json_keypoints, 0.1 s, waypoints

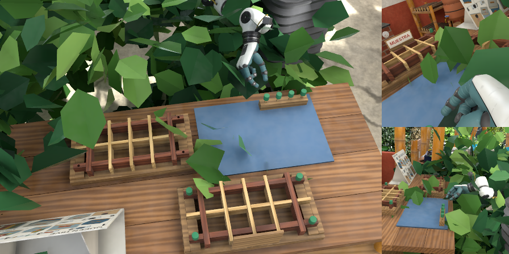R 414 -337 117, 73 29 -62, 37 -93 0, 16, tips 15 25 124, 15 68 126, 6 43 74, -10 40 66, -21 39 60. Base. Camera 1177 -808 1172, -53 14 -84, 31 95 -4
{"arm": {"points": [326.6, -371.1, 192.2, 407.3, -320.1, 117.4, 420.4, -353.3, 117.3], "thumb": [15.2, 25.2, 124.3], "index": [15.1, 68.5, 125.6], "middle": [6.3, 43.3, 74.2], "ring": [-9.8, 40.2, 66.3], "little": [-21.4, 39.3, 60.0]}, "base": [0.0, 0.0, 0.000]}

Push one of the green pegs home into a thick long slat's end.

{"arm": {"points": [356.7, -361.0, 183.8, 436.7, -311.0, 107.5, 449.6, -344.4, 107.5], "thumb": [15.3, 25.0, 124.4], "index": [15.0, 68.1, 125.7], "middle": [6.1, 43.5, 73.3], "little": [-21.0, 39.1, 59.3]}, "base": [0.0, -0.1, 0.000]}
